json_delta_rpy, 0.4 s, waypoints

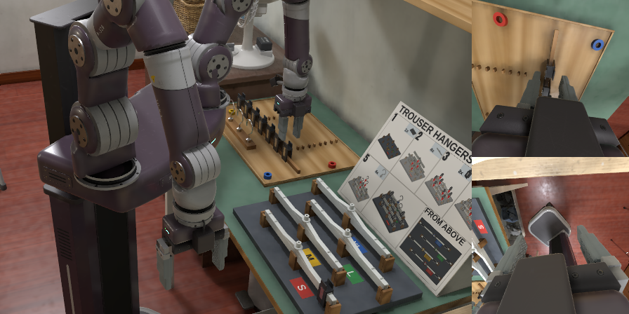R 310 -277 212, 0 0 -100, -52 -85 0, 94. L 199 455 99, 1 -1 -100, -64 -77 0, 36. Base. Camera 693 -936 931, -36 76 -53, 89 46 6

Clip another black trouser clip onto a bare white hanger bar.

{"right": {"position": {"x": 0.4, "y": -0.4, "z": -0.3}}, "left": {"position": {"x": -0.7, "y": 2.0, "z": -38.7}, "rotation": {"roll": 0.4, "pitch": 0.3, "yaw": 0.3}}, "base": {"forward": -0.1, "left": 0.0, "turn_left": 0.0}}
